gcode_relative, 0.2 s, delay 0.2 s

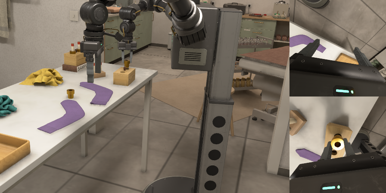R 394 -402 126, 0 0 -100, -96 -27 0, 36. L 408 467 283, 0 0 -100, 0 100 0, 110. Base. Camera 174 1539 601, 5 -94 -34, -100 -7 5

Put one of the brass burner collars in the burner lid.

T1 G91 G1 X0.0 Y0.9 Z-6.3 A0.0 B0.0 C0.0 S26.3
